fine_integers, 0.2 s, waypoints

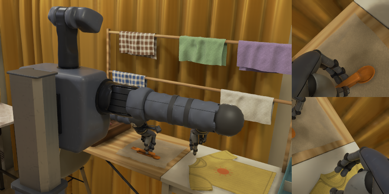R 430 -370 103, 0 0 -100, 90 43 0, 30, tips 15 24 124, 24 69 125, 6 69 125, -10 40 66, -21 39 60. L 445 -135 32, 0 5 -100, -100 8 1, 10, tips 16 -34 125, 24 -59 126, 6 -59 125, -10 -43 56, -22 -42 51. Base. Camera -715 -689 680, 86 43 -28, 46 -89 4
43003,-36979,10293,16785,26532,-19,2975,1523,2435,12431,2366,6905,12537,634,6914,12508,-983,3994,6597,-2118,3878,5980,44549,-13548,3156,-21073,22831,627,972,1574,-3393,12491,2433,-5855,12599,649,-5876,12512,-974,-4320,5587,-2195,-4184,5125,0,0,0

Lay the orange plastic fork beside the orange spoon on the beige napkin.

42996,-36972,10294,16785,26532,-20,2996,1516,2416,12433,2368,6899,12539,632,6971,12520,-967,4012,6540,-2092,3870,5985,44535,-13497,2994,-21075,22821,623,0,1881,-4689,12089,2277,-5091,12347,601,-5358,12278,-985,-4296,5595,-2131,-4102,5205,4,0,3
